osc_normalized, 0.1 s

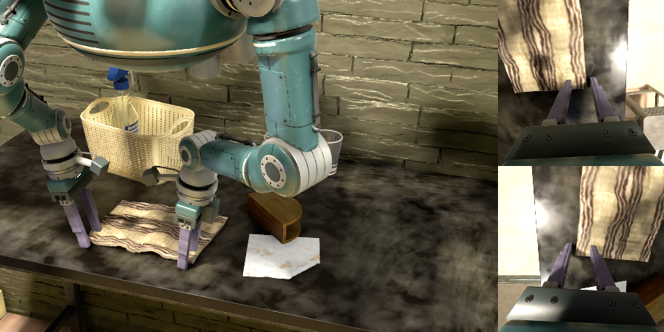R 68 22 17, 1 19 -98, 91 41 9, 36. L -13 207 17, 14 -15 -98, -91 -41 -7, 36. Camera -572 -690 682, 67 59 -45, 67 -74 1

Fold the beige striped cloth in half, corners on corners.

[0.003, 0.003, 0.000, 0.000, 0.000, 0.000, 0.21, 0.000, 0.000, 0.000, 0.000, 0.000, 0.000, 0.21]
